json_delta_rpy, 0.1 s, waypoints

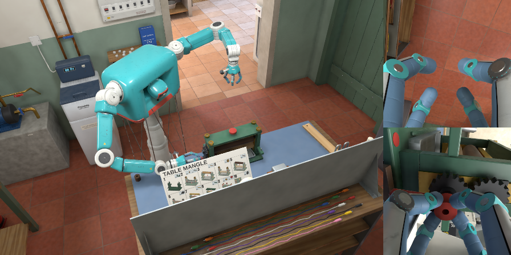R 492 -149 96, 59 80 -8, 55 -33 76, 17, tips 0 -15 122, 12 0 122, 0 15 122, -18 0 123. L 398 373 263, 0 0 -100, -90 -44 0, 35, tips 0 24 123, 24 0 123, 0 -25 123, -24 0 123. Base. Camera 1164 -958 1292, -48 56 -67, 80 59 -8

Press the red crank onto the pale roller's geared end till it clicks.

{"right": {"position": {"x": -0.7, "y": -1.0, "z": -0.3}, "rotation": {"roll": 0.2, "pitch": 0.4, "yaw": 0.1}, "grip": 0.02, "thumb": {"thumb_x": -1.0, "thumb_y": 20.0, "thumb_z": -13.0}, "index": {"index_x": -23.0, "index_y": 0.0, "index_z": -14.2}, "middle": {"middle_x": -4.0, "middle_y": -27.0, "middle_z": -18.0}, "ring": {"ring_x": 30.6, "ring_y": 0.0, "ring_z": -21.5}}, "left": {"position": {"x": 0.2, "y": 0.0, "z": 0.0}, "rotation": {"roll": 0.0, "pitch": -0.2, "yaw": -0.1}, "thumb": {"thumb_x": 0.0, "thumb_y": -0.7, "thumb_z": 0.0}, "index": {"index_x": 0.4, "index_y": 0.0, "index_z": -0.2}, "middle": {"middle_x": 0.0, "middle_y": -0.2, "middle_z": 0.0}, "ring": {"ring_x": -0.1, "ring_y": 0.0, "ring_z": 0.0}}, "base": {"forward": 0.2, "left": -0.1, "turn_left": 0.0}}
